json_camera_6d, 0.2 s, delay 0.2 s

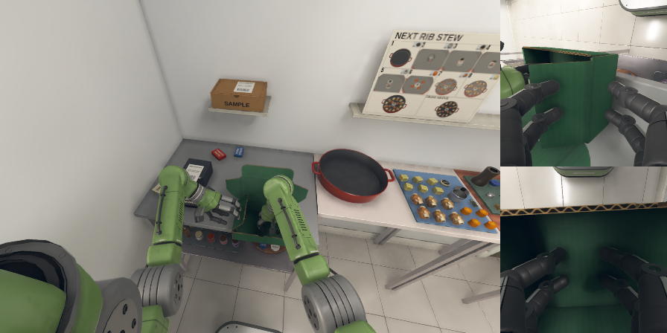R 87 243 789, 0 69 73, -99 -12 11, 36, tips 19 -27 146, 18 25 146, -18 26 147, -18 -26 146. L -71 185 735, 67 58 47, -73 39 55, 55, tips 18 35 147, 18 -36 146, -18 -34 146, -18 35 146. Base. Camera 754, 0 -69 -72
{"right": {"position": [0.087, 0.243, 0.789], "rotation": [-0.157, 0.716, -0.680, -0.988, -0.117, 0.105], "gripper": 0.036, "thumb": [0.019, -0.027, 0.146], "index": [0.018, 0.025, 0.146], "middle": [-0.018, 0.026, 0.147], "ring": [-0.018, -0.026, 0.146]}, "left": {"position": [-0.071, 0.185, 0.735], "rotation": [-0.140, 0.710, -0.690, -0.733, 0.393, 0.554], "gripper": 0.055, "thumb": [0.018, 0.035, 0.147], "index": [0.018, -0.036, 0.146], "middle": [-0.018, -0.034, 0.146], "ring": [-0.018, 0.035, 0.146]}, "base": [0.000, 0.000, 0.000]}

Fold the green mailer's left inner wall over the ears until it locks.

{"right": {"position": [0.089, 0.256, 0.798], "rotation": [-0.160, 0.708, -0.688, -0.987, -0.117, 0.109], "gripper": 0.051, "thumb": [0.018, -0.029, 0.147], "index": [0.018, 0.039, 0.149], "middle": [-0.018, 0.027, 0.147], "ring": [-0.018, -0.027, 0.148]}, "left": {"position": [-0.052, 0.206, 0.746], "rotation": [-0.138, 0.711, -0.690, -0.849, 0.273, 0.452], "gripper": 0.054, "thumb": [0.018, 0.035, 0.147], "index": [0.018, -0.035, 0.147], "middle": [-0.018, -0.036, 0.146], "ring": [-0.018, 0.034, 0.147]}, "base": [0.000, 0.000, 0.000]}
